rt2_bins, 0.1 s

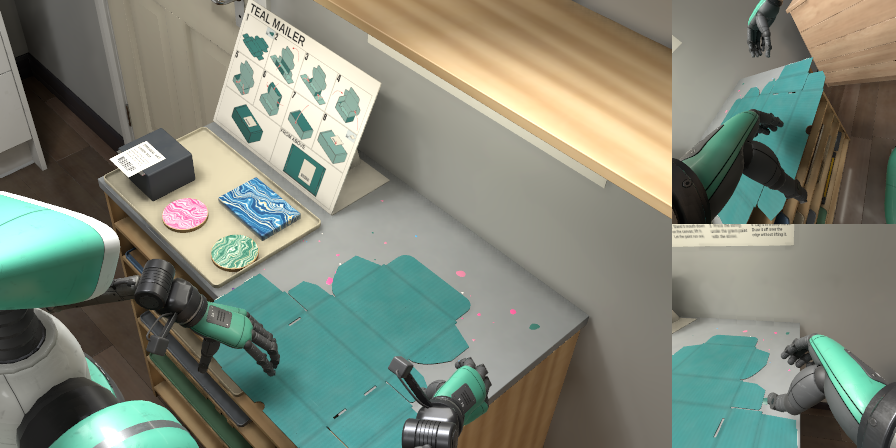R 575 -212 916, 26 59 -77, 97 -19 18, 58, tips 15 12 124, 21 87 126, 4 84 125, -12 86 122, -27 89 109. L 359 56 869, 5 -5 -100, -71 70 -7, 96, tips 15 12 123, 21 -105 124, 4 -107 125, -13 -107 122, -28 -104 102. Base. Camera -104 -717 2083, 47 53 -70, 75 -66 1

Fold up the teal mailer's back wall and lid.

0 129 128 127 138 139 125 90 128 128 128 128 128 128 128 128 128 128 128 128 128 128 128 128 128 128 128 128 128 0 128 128 128 128 128 128 128 128 128 128 128 128 128 128 128 128 128 128
